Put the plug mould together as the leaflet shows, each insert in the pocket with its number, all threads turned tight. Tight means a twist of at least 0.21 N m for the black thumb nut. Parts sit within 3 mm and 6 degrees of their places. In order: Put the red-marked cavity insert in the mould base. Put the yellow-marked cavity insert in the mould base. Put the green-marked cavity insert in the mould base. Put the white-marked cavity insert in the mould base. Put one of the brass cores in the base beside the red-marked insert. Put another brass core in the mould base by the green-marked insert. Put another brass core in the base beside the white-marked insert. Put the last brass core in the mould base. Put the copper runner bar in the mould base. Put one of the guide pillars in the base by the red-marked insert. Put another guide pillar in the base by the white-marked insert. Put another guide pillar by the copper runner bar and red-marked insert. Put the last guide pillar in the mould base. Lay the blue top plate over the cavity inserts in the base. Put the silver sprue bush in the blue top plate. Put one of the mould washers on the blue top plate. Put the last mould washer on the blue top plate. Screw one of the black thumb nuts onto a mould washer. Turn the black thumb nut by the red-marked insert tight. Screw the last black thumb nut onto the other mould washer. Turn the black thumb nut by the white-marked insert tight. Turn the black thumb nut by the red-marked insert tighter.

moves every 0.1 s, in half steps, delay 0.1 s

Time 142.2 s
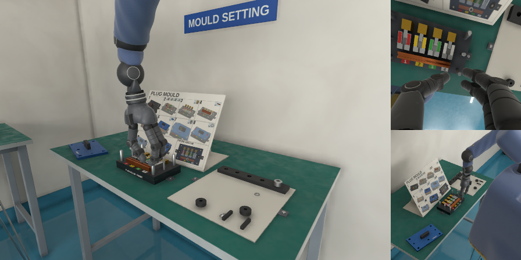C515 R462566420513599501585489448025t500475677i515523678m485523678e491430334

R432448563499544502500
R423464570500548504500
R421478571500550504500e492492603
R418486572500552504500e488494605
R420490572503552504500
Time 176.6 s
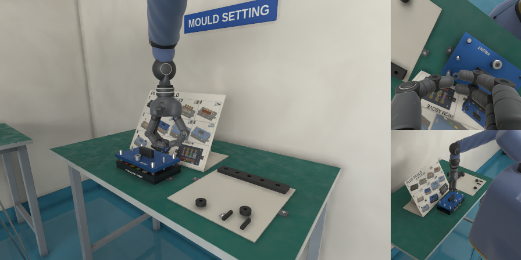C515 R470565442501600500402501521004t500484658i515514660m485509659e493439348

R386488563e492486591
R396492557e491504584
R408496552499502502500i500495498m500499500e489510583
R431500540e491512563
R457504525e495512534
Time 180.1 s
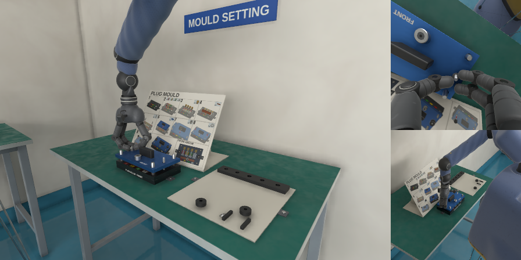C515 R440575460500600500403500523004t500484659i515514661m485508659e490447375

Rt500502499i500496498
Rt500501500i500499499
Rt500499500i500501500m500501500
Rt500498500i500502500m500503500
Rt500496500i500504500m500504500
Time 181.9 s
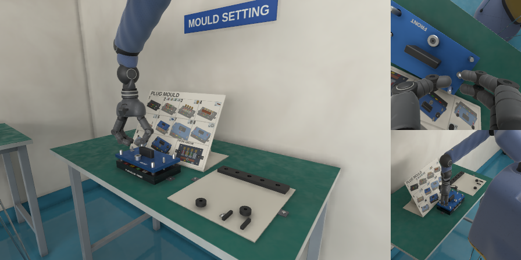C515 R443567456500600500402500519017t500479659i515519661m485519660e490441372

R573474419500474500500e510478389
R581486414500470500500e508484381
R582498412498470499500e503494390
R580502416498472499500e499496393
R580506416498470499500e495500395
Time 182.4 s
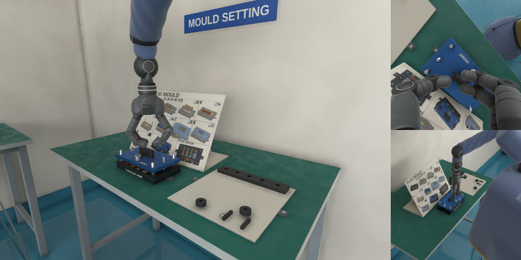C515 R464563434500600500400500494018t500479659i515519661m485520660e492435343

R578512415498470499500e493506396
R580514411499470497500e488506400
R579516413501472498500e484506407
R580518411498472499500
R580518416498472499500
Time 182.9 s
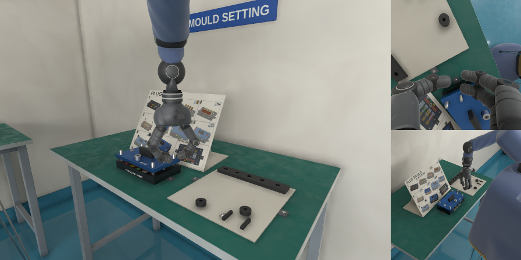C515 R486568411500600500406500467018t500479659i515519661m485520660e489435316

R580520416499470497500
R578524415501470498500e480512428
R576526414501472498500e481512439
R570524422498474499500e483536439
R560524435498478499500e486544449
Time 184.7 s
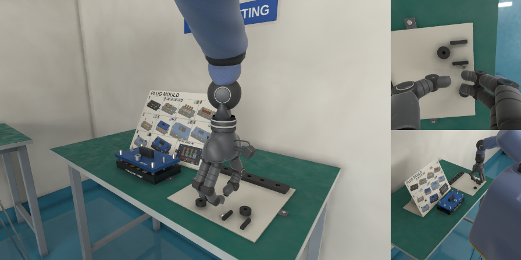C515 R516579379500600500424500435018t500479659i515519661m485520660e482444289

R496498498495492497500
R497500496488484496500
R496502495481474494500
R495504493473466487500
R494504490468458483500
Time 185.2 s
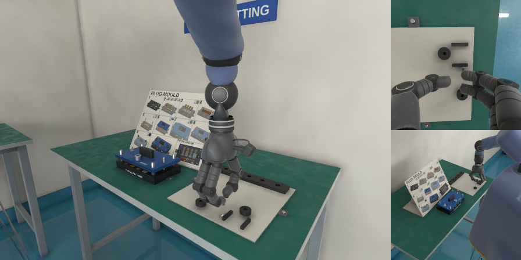C515 R516580378503600492432497427018t500479659i515519661m485520660e484443295

R492506489468456480500
R492506489469456478500e520490572
R492508489471460478500e517492569
R493504492480470482500
R494504494486480488500
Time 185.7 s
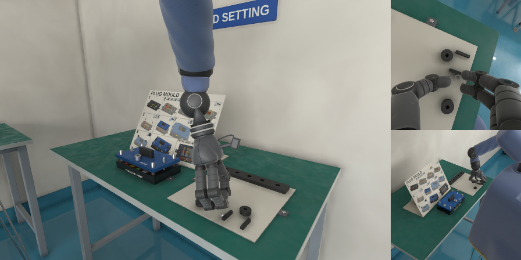C515 R516582374528592472463483409018t500479659i515519661m485520660e489439312

hold
hold
hold
hold
R498500499499500497500
R502506496
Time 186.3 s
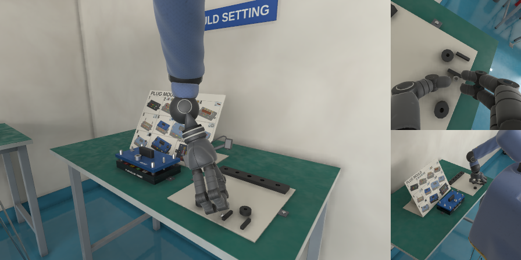C515 R516583373535588469470479407018t500479659i515519661m485520660e490439317

R503508495
R503508495
R502508496
R502506496
R501502498
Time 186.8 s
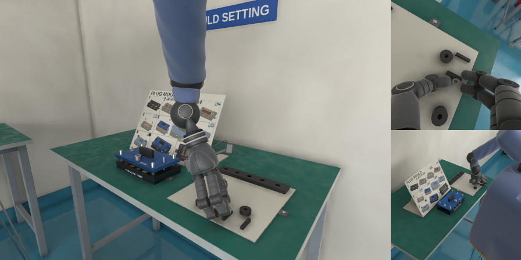C515 R517586372536588469470479407018t500479659i515519661m485520660e490441317

R498500499
hold
Rt500506500i500494499m500495500
hold
Rm500495500
Rt500503500i500495500m500495500
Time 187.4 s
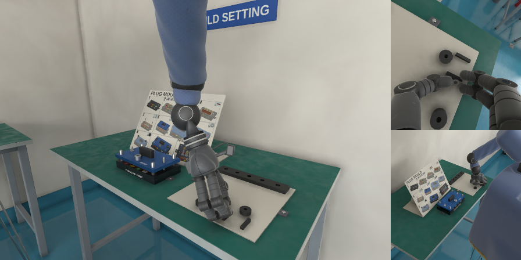C515 R518586372536588469470479407010t500484658i515515660m485516660e490442316

R499498502t500503500i500495500m500495500
Rt500498500i500495500m500500499
Ri500495500m500500499
Rt500501499i500500499m500497499
Rt500503499i500500499m500496499
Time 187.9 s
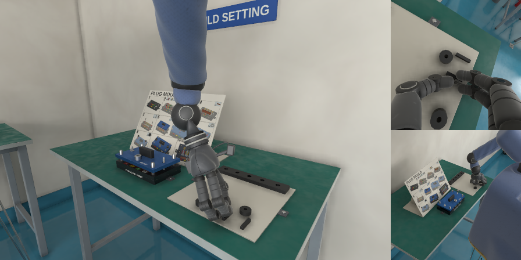C515 R518586372536588469470479407004t500484658i515508660m485515660e490442316

hold
Rt500503499
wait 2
R497496501
R497494501
R495490502
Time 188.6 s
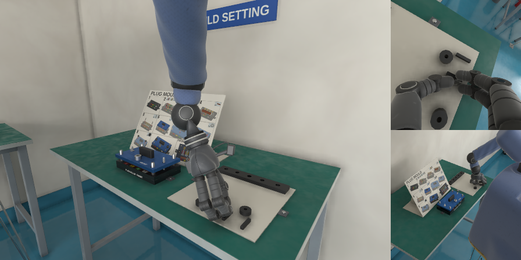C515 R518586372536588469470479407004t500485658i515509659m485515661e490442316

R494484503
R495474504t500502499i500501500
R491464509502498501500
R476454528504492505500
R459450551508486511500e494470490
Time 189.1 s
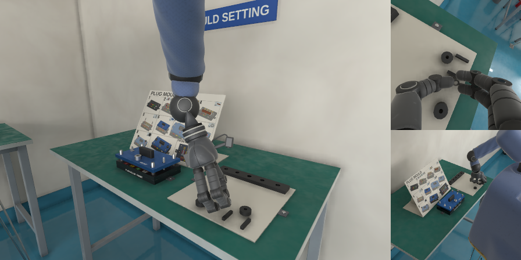C515 R516580373536588470471480406004t500485658i515509659m485515661e490439315

R446452571510480515500e496474495
R439456583511476517500e497480501
R434464587513476518500e499486506
R433468591512476520500e501488507
R432470593511474522500i500499500e502492517
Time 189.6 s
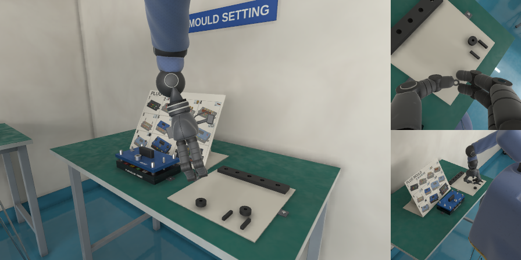C515 R501570394528595486493487401004t500485658i515509659m485515661e489432316

R431474594511474522500t500503499m500495498e504494522
R433478591510476524500e504496530
R432480593508476523500
R437484586506476522500
R445490577506478519500
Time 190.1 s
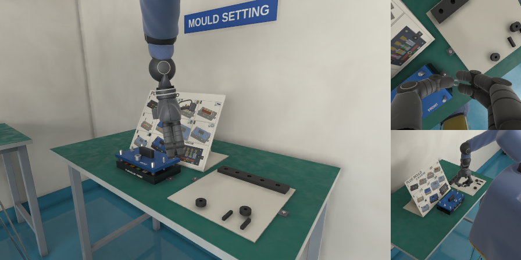C515 R483564418511599497518496402004t500485659i515509659m485515661e490429325

R459498555505484516500
R472502535503490511500
R487502516
R494500506t500502499m500496498
Ri500501500
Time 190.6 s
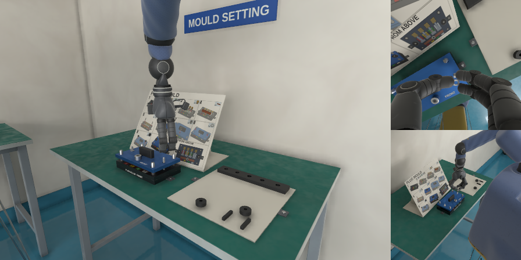C515 R475564429501600500528500404004t500485659i515508659m485515661e491431333

hold
R497498501
R496504503
R496510503
R498512504499500502500
R498510504e502506505
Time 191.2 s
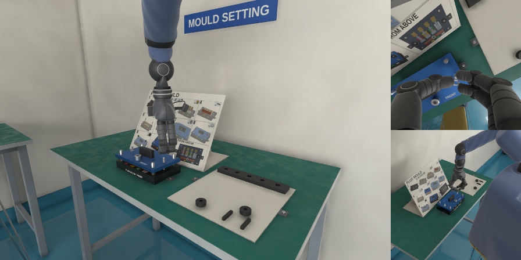C515 R475566429501600500528500404004t500485659i515509659m485515661e491432334

R497508501
R497508501
R497508501
R497508501
R497506501
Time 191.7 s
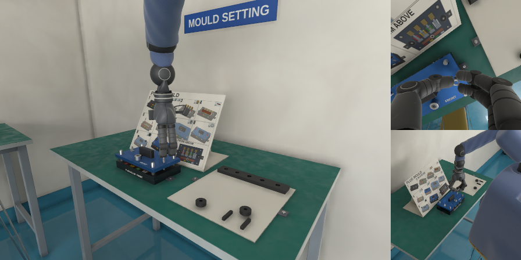C515 R475569429500600500528500404004t500485659i515509659m485515661e492434335

R496506500
hold
hold
hold
R499502502
R499506502
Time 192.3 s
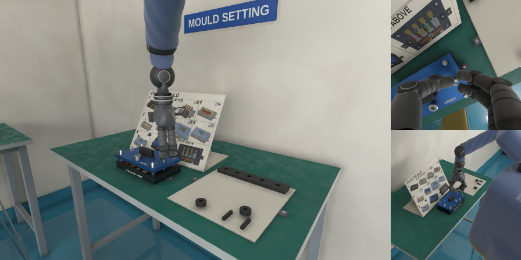C515 R475570429500600500528500404004t500485659i515509659m485515661e492435336

R497508501
R497508501
R497508501
R497508501
R497508501
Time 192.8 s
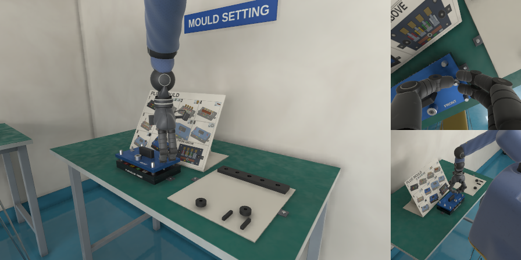C515 R475573429500600500528500404004t500485659i515509659m485515661e492437336

R497506501
R498502499
hold
R497498501
hold
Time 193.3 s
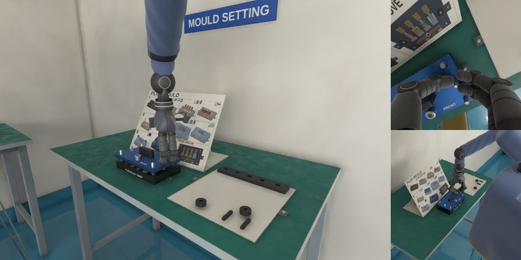C515 R475575429500600500528500404004t500485659i515509659m485515661e492438336

Rt500501499m500497498
Rm500499500
Rt500499500i500501500m500501500
Rt500498500i500503500m500503500
Rt500496500i500504500m500504500
Ri500506501m500502500
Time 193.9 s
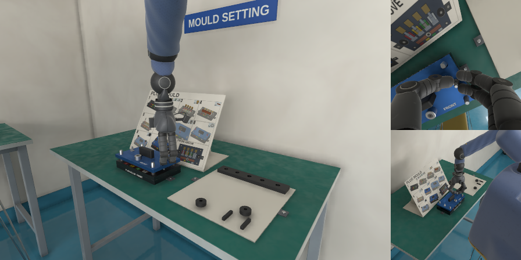C515 R475575430500600500528500404006t500484659i515510659m485516661e492438336

hold
Rm500499499
R497496501i500502500
R497490501
R497480501i500501500
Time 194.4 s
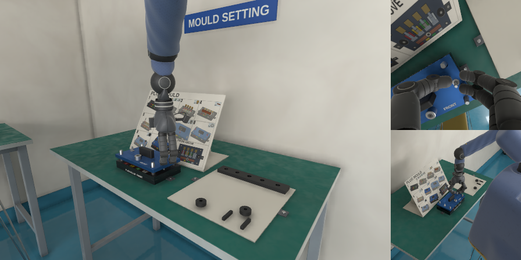C515 R475575430500600500528500404013t500481659i515516660m485517660e492438336

R497466501
R497458501e496472491
R499452502
R497454501
R497464501
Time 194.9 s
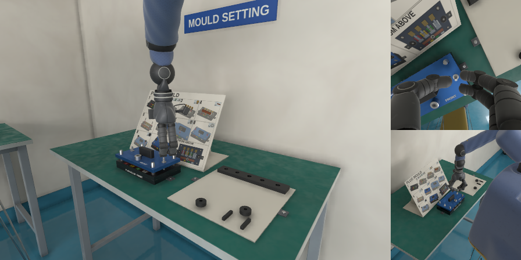C515 R475565430500600500528500404013t500481659i515517660m485517660e491431334

R497476501
R497486501
hold
hold
hold
Rt500492508i500509508m500508508
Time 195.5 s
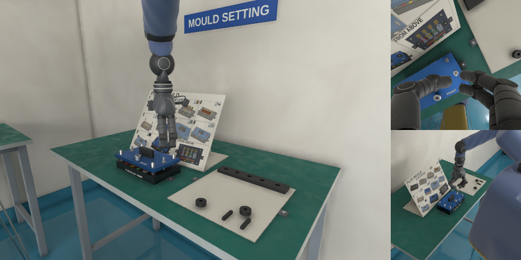C515 R475561429500600500528500404013t500481659i515517660m485517660e491429334

Rt500470519i500531519m500531519
Rt500446519i500550519m500550519
Rt500441510i500557510m500557510
Rt500461501m500539501
Rt500478496i500521498m500522497
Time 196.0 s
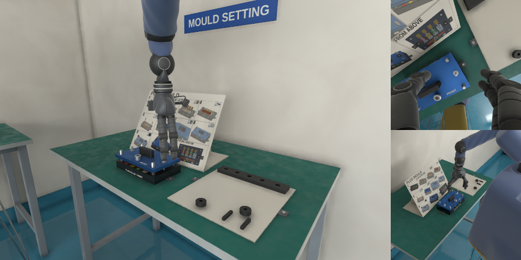C515 R475561429500600500528500404129t500422680i515574681m485574682e491429334

Ri500511497m500511497
Ri500507498m500507498
Rt500502499i500499499m500498499
R501498498t500511500i500489500m500489500
R504498493t500511500m500489500
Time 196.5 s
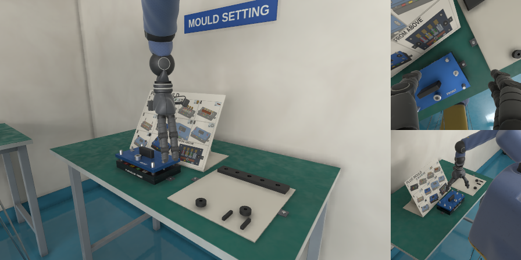C515 R475561429500600500528500404152t500411677i515587679m485586679e491429334

R505498487t500511499i500490499m500490499
R507500483t500508499i500490499m500490499
R511500479501498498500t500506500i500490500m500489500
R515500472t500506500i500488500m500488500
R518502467500498500500t500506500i500488500m500488500
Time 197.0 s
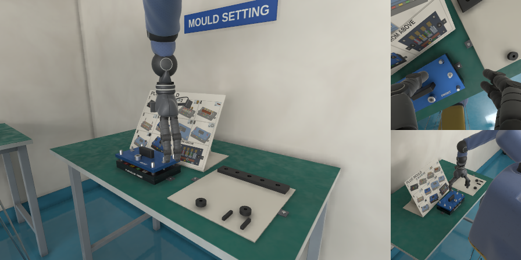C515 R478562425500600501529500404119t500426677i515569678m485568678e490430329

R521504461t500507500i500489500m500488500
R523504458498498499500t500508500i500488500m500488500e495502459
R525504454498498499500t500509500i500488500m500488500e494500453
R527504455500496500500t500509500i500488500m500488500e492506452
R526506453t500509500i500488500m500488500e491510450
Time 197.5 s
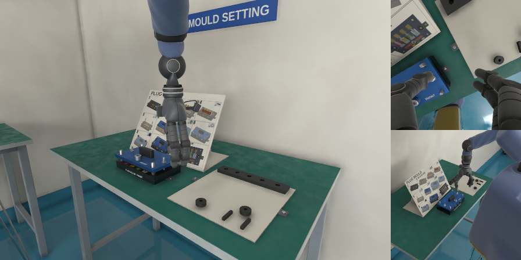C515 R486564413500600500531500405086t500440677i515548678m485548678e488430316

R528504452t500509500i500488500m500488500
R528504453498498499500t500509500i500488500m500488500
R526504453498496499500t500511500i500488500m500489500
R526506453t500512500i500495500m500495500
R526506453501498498500t500512500i500495500m500496500
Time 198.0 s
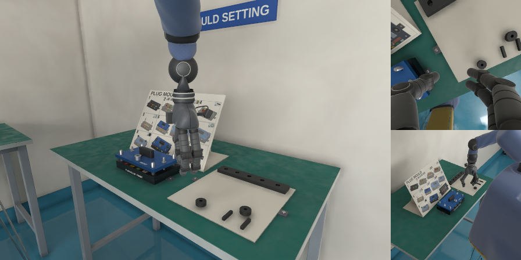C515 R493566401500600500533500406057t500453677i515533678m485532678e486432306

R527506455t500512500e488506464
R526506457498498499500t500501500e490506465
R523506462t500503499i500496499m500496499e491524466
R518508467500498500500t500502500i500499500m500499500e490538456
R514506469t500506499i500498499m500498499e490528467
